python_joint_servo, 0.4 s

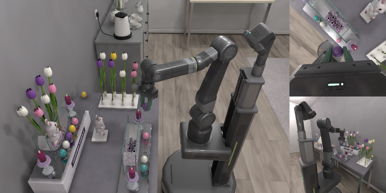R joints -24 0 90 6 81 -25, 390 103 272, 9 15 -98, 76 -65 -3, 35. Torso joints 301. Base. Camera 329 1035 1123, 5 -77 -64, -100 -6 -1
arm.servo_j([-0.423, 0.003, 1.574, 0.105, 1.416, -0.444])
arm.gripper.move(0.035)
torso.move(0.301)
base.move(0.000, 0.000, 0.000)

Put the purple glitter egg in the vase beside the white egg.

arm.servo_j([-0.706, -0.012, 1.811, -0.008, 1.127, 0.207])
arm.gripper.move(0.031)
